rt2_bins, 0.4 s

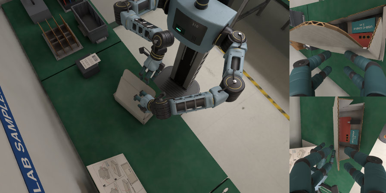R 483 33 307, 37 -1 -93, -93 0 -37, 25, tips 18 -21 132, 19 21 131, -19 21 131, -19 -21 131. L 564 61 211, -9 -64 -77, 11 76 -64, 25, tips 19 21 131, 19 -20 131, -19 -20 131, -19 20 131. Base. Camera 838 311 1102, -31 -25 -91, -67 74 2

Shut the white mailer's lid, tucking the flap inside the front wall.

0 130 127 121 128 126 130 228 128 136 128 128 122 128 128 122 128 128 133 128 128 128 128 128 128 128 194 128 129 128 128 128 128 128 128 128 128 128 128 128 128 128
